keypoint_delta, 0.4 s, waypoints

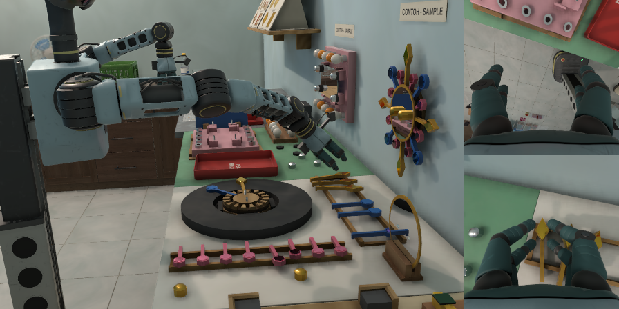R 288 423 1288, 64 74 19, 29 0 -96, 17, tips 19 -16 131, 19 17 131, -19 17 131, -19 -17 131. L -244 262 1650, 0 100 0, 34 0 -94, 112, tips 19 66 131, 19 -66 131, -19 -66 131, -19 66 131. Base. Camera 488, -1 29 96, 100 4 0

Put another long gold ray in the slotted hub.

R500502502505498493502498502t500501500i500500500m500500500r500499501 L500500500 B500500500
